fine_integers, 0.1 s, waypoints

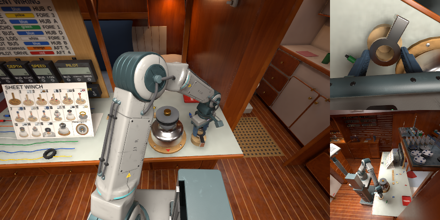R -247 -390 80, 0 -1 -100, 83 56 -1, 59. Base. Head -89 43. Camera -75 67 653, 2 -73 -68, -100 -2 0
-24658,-39048,8017,14747,27672,-140,5864,0,0,0,-15500,7516

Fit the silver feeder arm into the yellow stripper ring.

-22053,-39241,14476,14755,27642,14,4863,-62,-1,8,-15460,7513
